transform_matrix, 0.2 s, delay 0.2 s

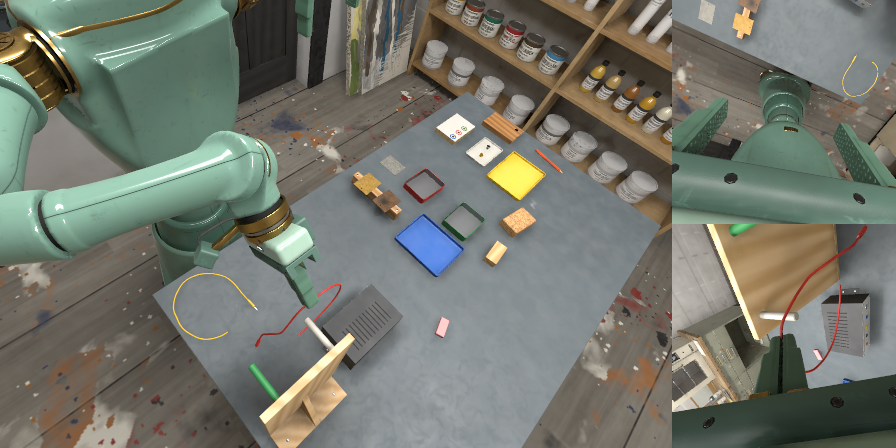R 614 -210 326, 63 -8 -77, -75 18 -63, 1. L 402 89 537, 0 0 -100, 0 -100 0, 110. Camera 709 -380 826, -23 50 -84, 80 58 13
right matrix: -0.188 -0.753 0.630 0.614 -0.981 0.176 -0.083 -0.210 -0.048 -0.634 -0.772 0.326; gripper: 0.001
left matrix: 1.000 0.000 0.000 0.402 0.000 -1.000 0.000 0.089 0.000 0.000 -1.000 0.537; gripper: 0.110

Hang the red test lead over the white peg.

right matrix: -0.188 -0.750 0.634 0.653 -0.981 0.175 -0.083 -0.208 -0.049 -0.638 -0.769 0.310; gripper: 0.000
left matrix: 1.000 0.000 0.000 0.402 0.000 -1.000 0.000 0.088 0.000 0.000 -1.000 0.537
